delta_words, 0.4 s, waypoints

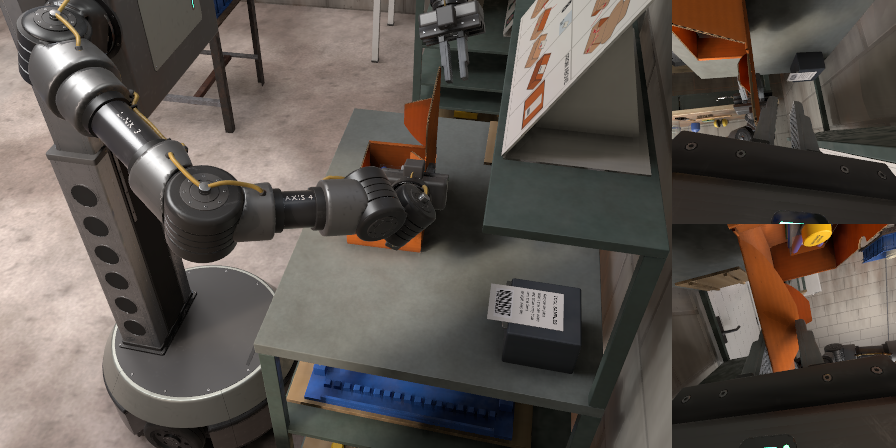R 116 742 948, 21 31 93, -97 0 22, 28. L 190 636 1086, 4 64 -77, 92 -32 -22, 17. Base. Camera 1725, -3 67 74, 100 4 0

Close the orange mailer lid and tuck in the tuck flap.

R right 0 tipaway 0 close 1 L left 4 up 4 near 11 tipaway 2 ccw 1 tipright 1 B500500500
